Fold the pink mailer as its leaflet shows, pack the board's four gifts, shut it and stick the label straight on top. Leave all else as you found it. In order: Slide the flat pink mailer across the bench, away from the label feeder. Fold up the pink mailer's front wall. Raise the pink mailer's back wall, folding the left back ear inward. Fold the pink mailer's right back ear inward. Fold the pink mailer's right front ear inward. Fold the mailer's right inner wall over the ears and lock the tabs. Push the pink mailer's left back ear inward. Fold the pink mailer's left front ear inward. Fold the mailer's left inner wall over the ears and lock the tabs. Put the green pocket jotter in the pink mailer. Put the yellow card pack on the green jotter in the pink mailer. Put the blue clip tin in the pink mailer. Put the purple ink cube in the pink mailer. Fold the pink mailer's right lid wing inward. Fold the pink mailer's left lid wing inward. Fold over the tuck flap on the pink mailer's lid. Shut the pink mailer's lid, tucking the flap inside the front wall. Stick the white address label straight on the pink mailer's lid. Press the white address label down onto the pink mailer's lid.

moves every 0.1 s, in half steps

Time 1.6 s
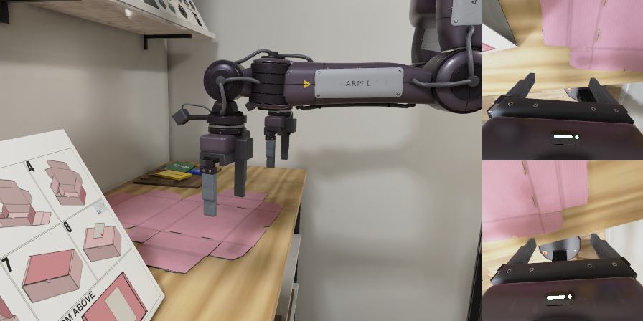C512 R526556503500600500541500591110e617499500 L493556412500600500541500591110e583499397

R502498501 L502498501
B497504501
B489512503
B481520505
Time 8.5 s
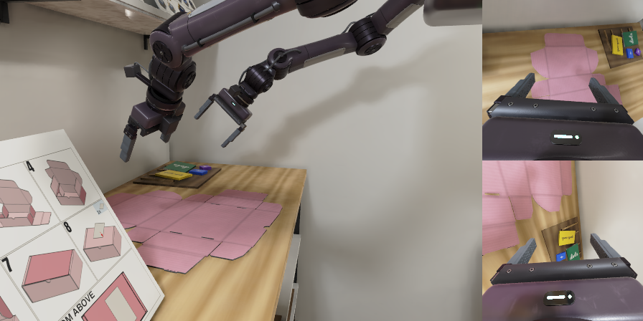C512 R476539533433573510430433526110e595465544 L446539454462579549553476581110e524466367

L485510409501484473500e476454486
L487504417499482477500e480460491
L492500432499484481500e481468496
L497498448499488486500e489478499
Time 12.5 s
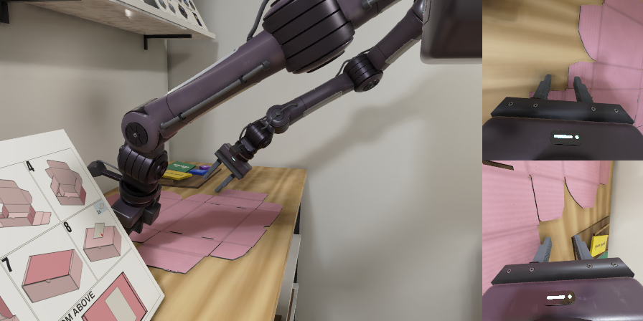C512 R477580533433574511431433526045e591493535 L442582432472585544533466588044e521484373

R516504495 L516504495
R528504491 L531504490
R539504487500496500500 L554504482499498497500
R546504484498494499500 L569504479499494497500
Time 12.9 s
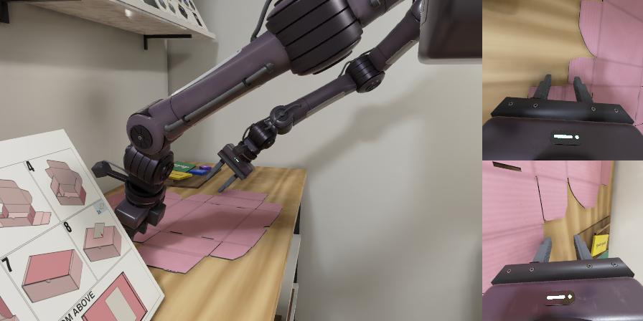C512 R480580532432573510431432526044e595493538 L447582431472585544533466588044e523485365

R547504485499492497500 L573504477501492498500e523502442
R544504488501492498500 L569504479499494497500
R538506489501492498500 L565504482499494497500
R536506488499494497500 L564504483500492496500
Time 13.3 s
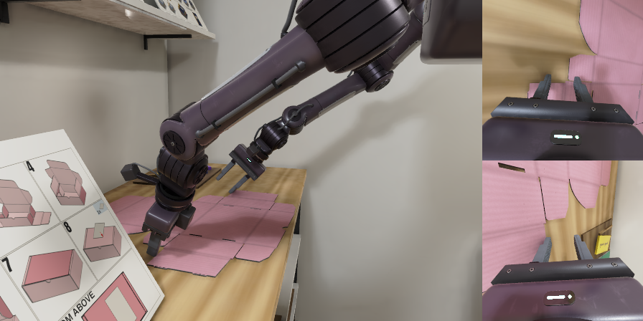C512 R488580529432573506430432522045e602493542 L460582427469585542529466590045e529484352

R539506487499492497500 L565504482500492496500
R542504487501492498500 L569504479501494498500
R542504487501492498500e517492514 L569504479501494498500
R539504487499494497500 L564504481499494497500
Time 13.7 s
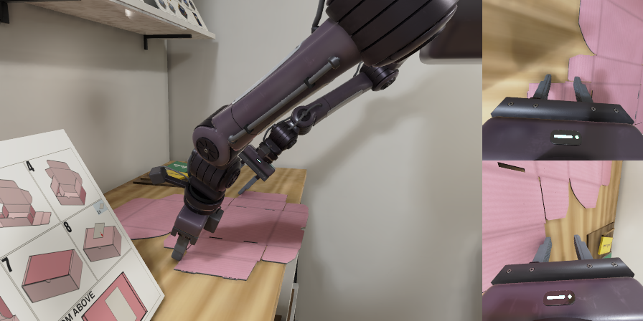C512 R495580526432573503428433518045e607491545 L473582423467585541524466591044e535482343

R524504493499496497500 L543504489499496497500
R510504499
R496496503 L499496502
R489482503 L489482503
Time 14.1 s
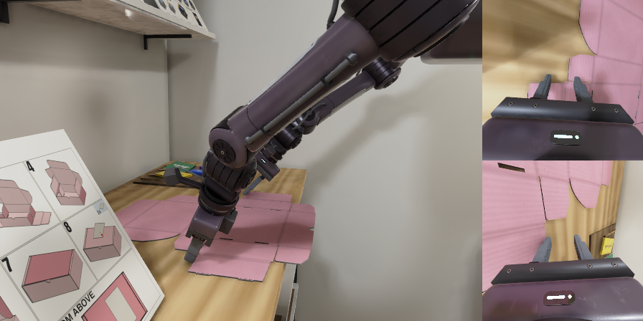C512 R498580525433574501427434517045e608490546 L477582421467586540522466591045e537481340

R505452496 L490446506502500497500
R532430484501498503500 L502418505503502495500
R560444467500496509500 L518426505508506486500e490464485
R575470452498494512500 L528450507514512476500
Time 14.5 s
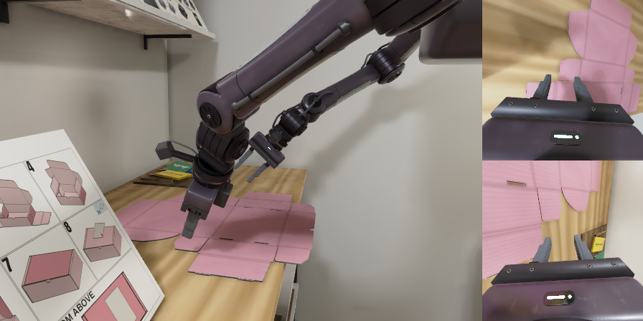C512 R503568522431572501429432516045e615486552 L477569422473586543522462590045e536475337

R580488444497494514500 L532464509517514470500
R578494443498494515500 L536468509517514470500
R581498442499494513500 L536468509517512470500
R581496442499494513500e538498501 L536468509516512472500
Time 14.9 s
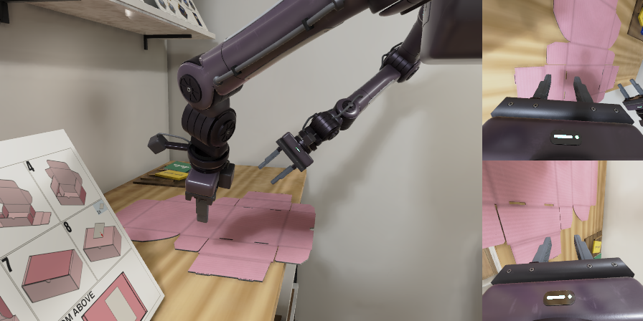C512 R520566510424565496435425514045e628485554 L484561424496583555520446582045e535472336

R582498440498494515500e534502496 L525478505510508483500
R578500438498494515500
R572508433497494514500
R563516425497494514500 L502500501
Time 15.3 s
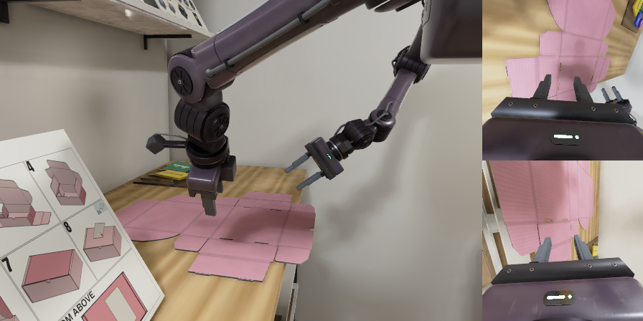C512 R537567496418557492443419512045e635487552 L487558425504581559518441579045e534472336

R556520421498494515500
R549526420498494515500
R545536429499494513500
R538542441499494513500
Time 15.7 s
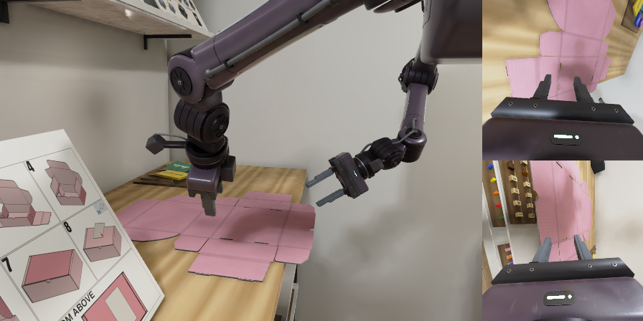C512 R547573479413548487451414511045e637497543 L487559425504581559518441579045e534472337

R524530465
R509510489
R502500501499500502500
Re491500504
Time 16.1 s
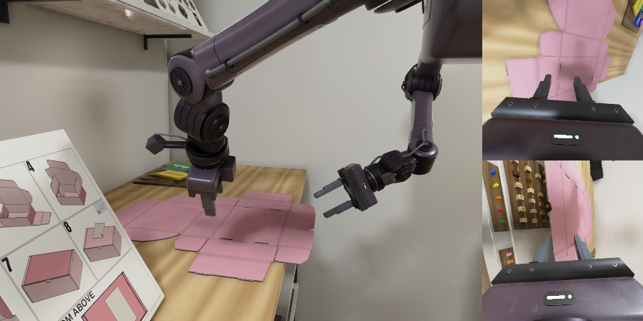C512 R550577475411544485454412511045e638501538 L487559425504581559518441579045e534472337

hold
hold
hold
R503500499
L504498500
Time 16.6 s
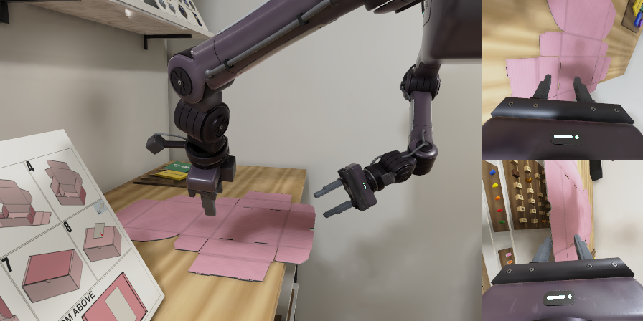C512 R550577475411544485454412511045e637501539 L487559425504581559518441579045e534472337

R502502501
L504498500
hold
hold
hold
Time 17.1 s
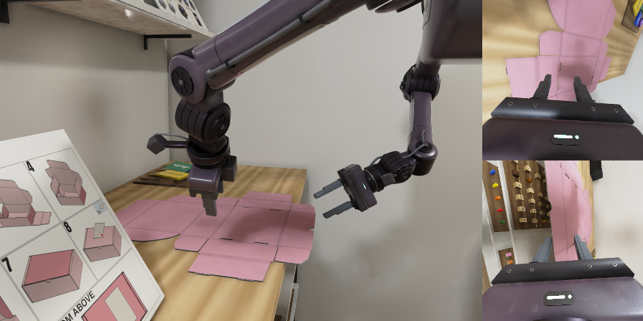C512 R550577475411544485454412511045e637501539 L488558425504581559518441579045e534472336

R485514494
R469528490
R457530490
R457528492498500499500
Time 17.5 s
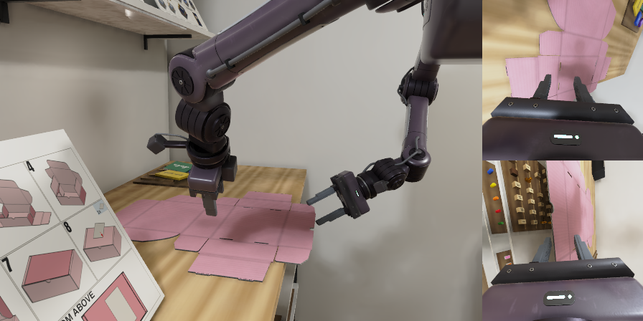C512 R544582473411544485454412511045e633505535 L488559425504581559518441579045e534472336

R457526492
R460518494
R480492495
R499468497
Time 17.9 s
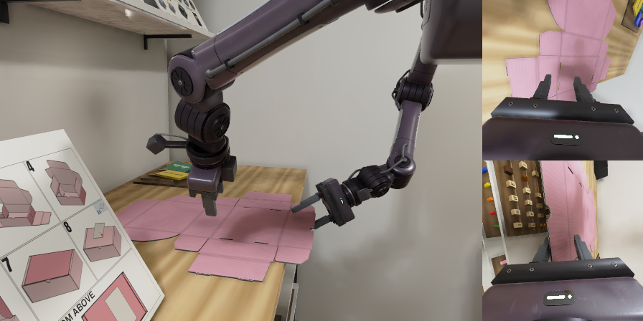C512 R536585471412544485454412511045e628507531 L487559425504581559518441579045e534472336

R507472499
hold
hold
R500498500500500500460
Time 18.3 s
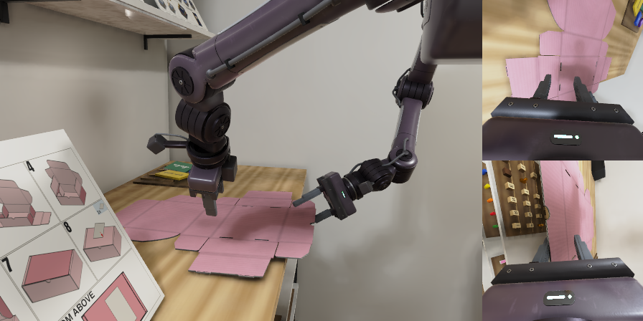C512 R537581471412544485454412511045e629506533 L488559425504581559518441579045e534472336

R502498501500500500460 L502498501
R502498501500500500460
hold
R503498499499500502463
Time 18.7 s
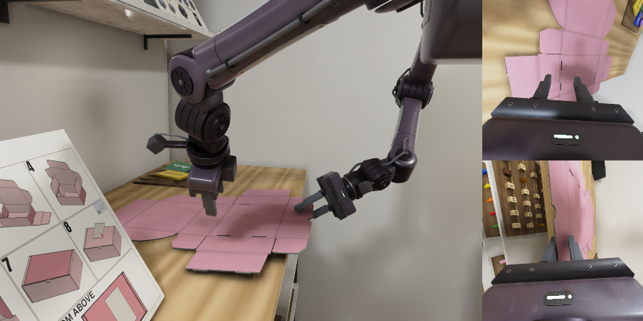C512 R536581471412544485454412511016e629506533 L487558425504581559518441579045e534472336

hold
hold
hold
R504502500
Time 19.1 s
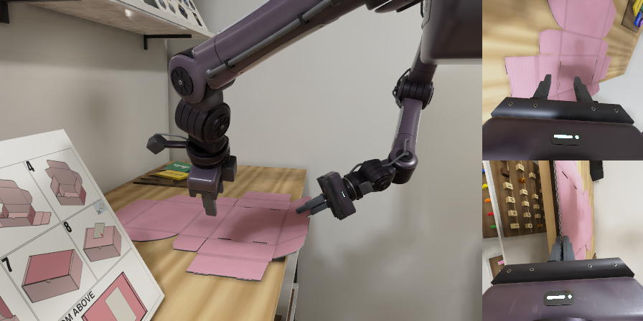C512 R536581471411543485455411511003e629506533 L487558425504581559518441579045e534472336

hold
hold
hold
R505496503496500482500 L502508501
R509490505491500467500 L502516501500500500525
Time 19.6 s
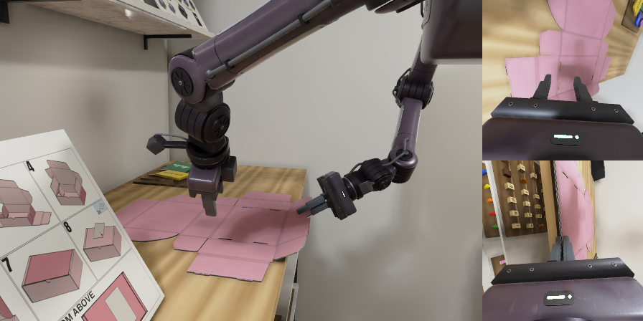C512 R537581471413547485452413512003e629505534 L487559425504581559518441579045e534472337

R511490509491500463500 L503512502
R511492509491500463500
R511492509491500463500e487466536
R511492509491500463500
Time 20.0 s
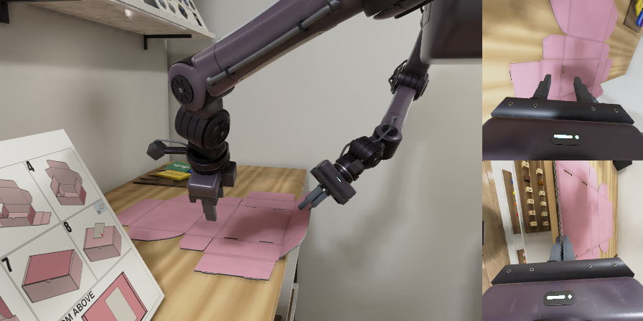C512 R538579473428567481430430517003e628498543 L487561425505581559518441579052e534473337

R509494508491500463500
R509494508491500463500
R509496508490500465500
R509496508490500465500
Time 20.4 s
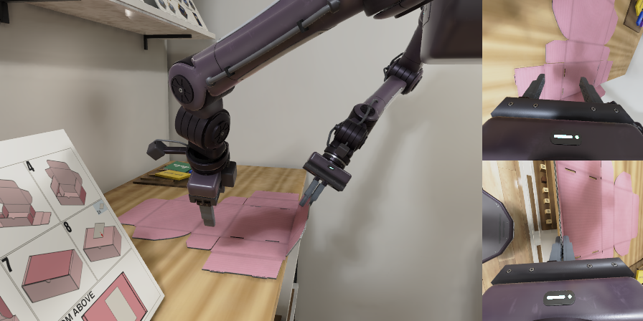C512 R540577475448582477415451520003e625494547 L487561425505581559518441579070e534473337

R508496507489498462500
R508498507489498462500
R508500507489500462500
R509500508489500462500
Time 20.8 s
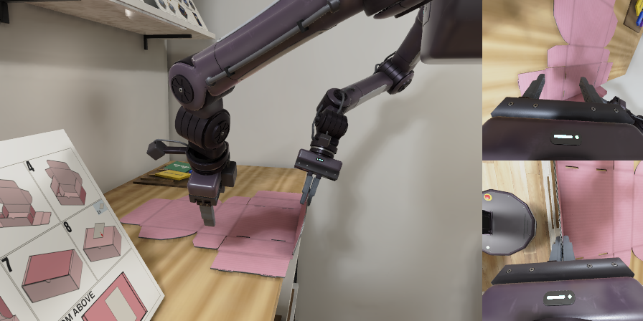C512 R541576476471591471405477522003e617494546 L487561425505581559518441579070e534473337

R511502509491500463500
R510504506491500463500
R510504506489500462500
R512504507490500465500
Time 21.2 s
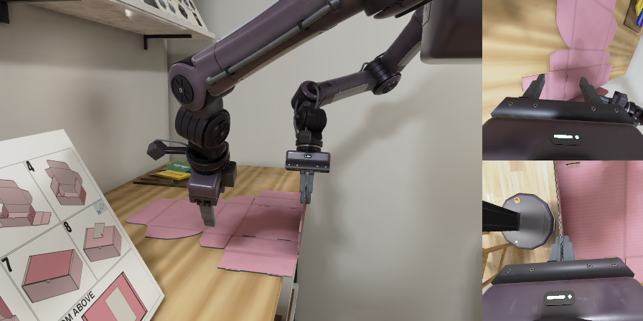C512 R542576478496594465403504522003e606495542 L487561425505581559518441579070e534473337

R510504503492502477500
hold
hold
R507504499498500499500
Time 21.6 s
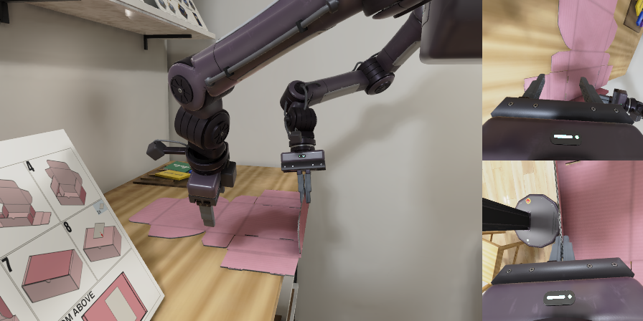C512 R542576479504593463404513523003e602494540 L487561425505581559518441579070e534473337

hold
R505504498
R505506498499500506500 L498512508505502498470
R508510498503500520500 L489534519511504492500
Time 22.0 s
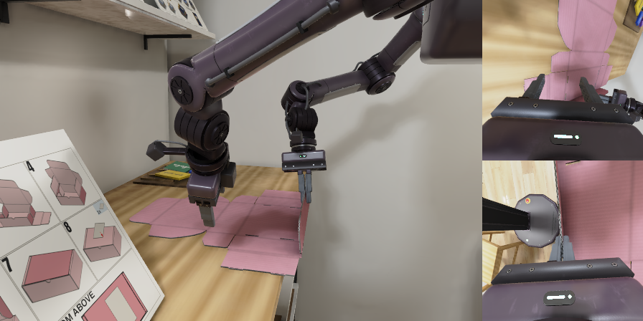C512 R543576479502593464403511523003e603494541 L487562425505580560518440578070e534474338

R509514496506500531500 L484550528516506488500
R509516496507500533500 L480554532518508487500
R508514498505500524500 L485544523515506490500
R505510498501500510500 L491520511
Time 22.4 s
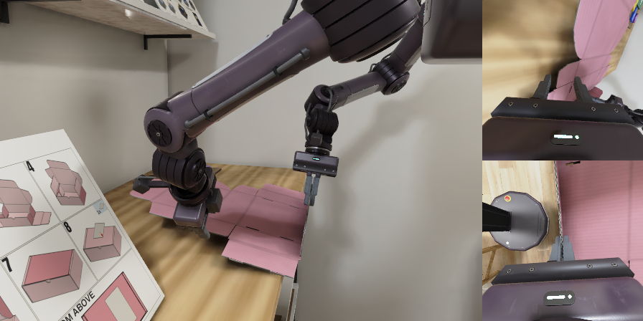C512 R544578478482593468403489523003e615494545 L483573431515571569516429569040e529482352

L500512504
L505522507
L507530516
L509526525
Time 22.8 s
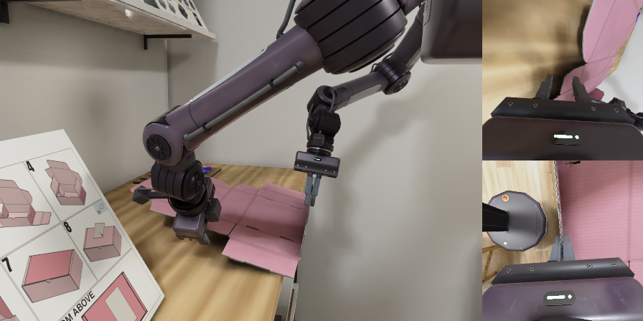C512 R544578478481593469403488523003e616494545 L483578433516570569516429569040e528485355

L507516532
L509506537
L508500530
L507498516
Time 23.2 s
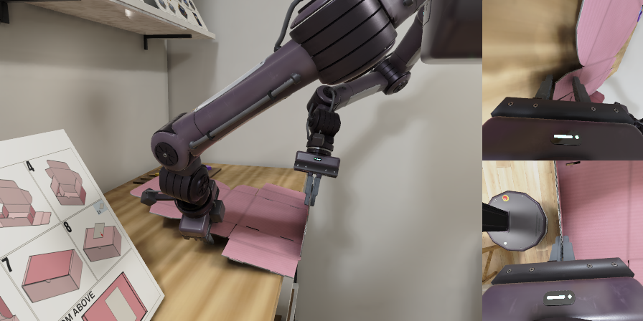C512 R544578478481593469403488523003e615494545 L485580440516570569516429569040e528487359

hold
hold
hold
hold
R505502498502500513500 L501496503500500500460
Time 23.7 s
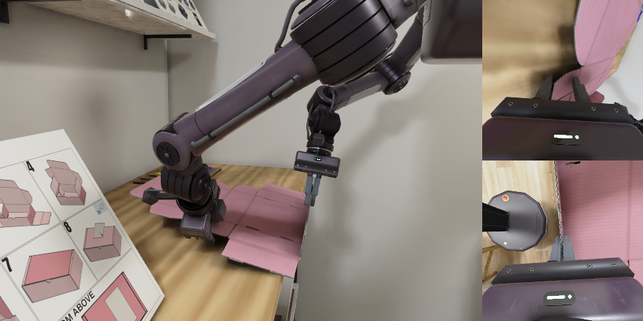C512 R544578478481593469403488523003e615494545 L485580441515571569516429569040e528487359

R509498496505498528500 L500492504
R512498495507498533500 L502488505
R514502496506500531500e545488514 L503490506
R513504493506500531500 L503490506
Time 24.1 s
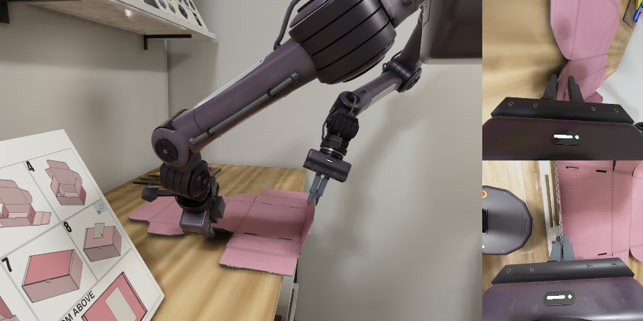C512 R546577478460588474409465521003e626492549 L485578442515571569516429569014e528487359

R513506493506498531500 L503492506
R514506496506498531500 L500496500
R513504498505498528500
R510502499504498518500
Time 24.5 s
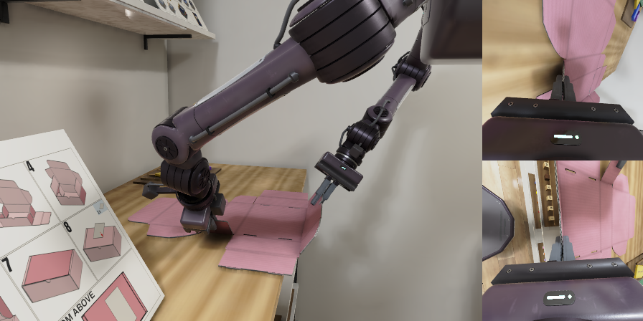C512 R548578477441577478419444519003e634492548 L485577442516570569516429568002e527487359

hold
R505500498
hold
R505500498500498500519
hold
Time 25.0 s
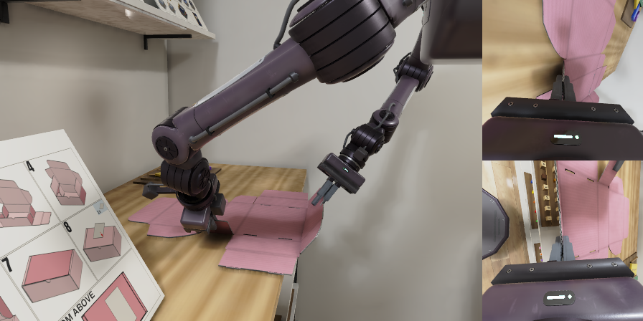C512 R548578477438576478421441518003e635492548 L485577443516570569516429568002e528487359

hold
hold
hold
hold
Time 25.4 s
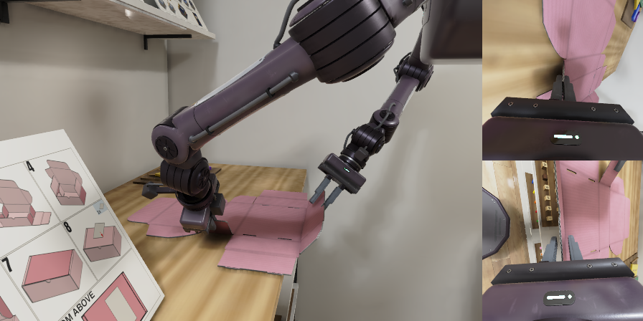C512 R548578477439576478421442518022e635492548 L485577442516570569516429569002e527487359

R506492501
R529464509
R549434518498500499500
R534424512494500490500
